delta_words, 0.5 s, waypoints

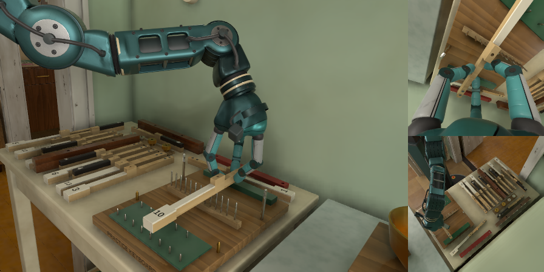R 74 263 542, -2 100 7, -75 -6 66, 24, tips 0 -11 152, 22 12 153, -22 12 153. Base. Camera 358, 2 33 94, 100 -6 0

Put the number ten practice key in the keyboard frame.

R down 24 away 1 tipaway 0 close 15t500515491i497499499m503499499 B500500500
